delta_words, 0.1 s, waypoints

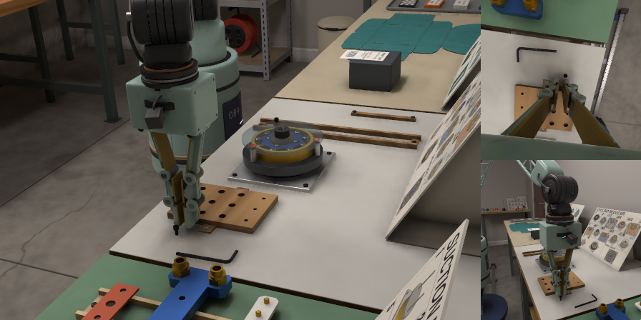R -128 558 968, 0 100 0, -91 0 41, 8. Base. Camera 1413, -3 43 90, 100 6 0

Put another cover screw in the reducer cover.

R right 7 up 38 away 6 ccw 13 close 8 B500501500
